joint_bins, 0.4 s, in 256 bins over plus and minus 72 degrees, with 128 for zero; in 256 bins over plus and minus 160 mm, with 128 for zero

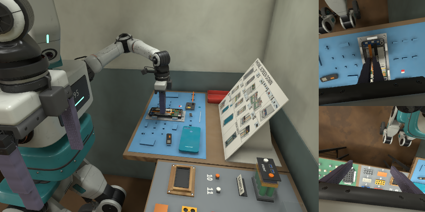R joints 10 134 22 108 -37 101 -152, 292 -330 285, 0 0 -100, 0 100 0, 128. L joints 120 66 -116 117 -79 86 -135, 394 312 36, 0 0 -100, 4 100 0, 8. Torso joints 246. Base. Camera 522 -582 568, -14 86 -49, 99 14 -3

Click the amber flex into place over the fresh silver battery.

128 128 128 128 128 128 128 255 127 128 128 128 128 127 129 27 128 128 128 128
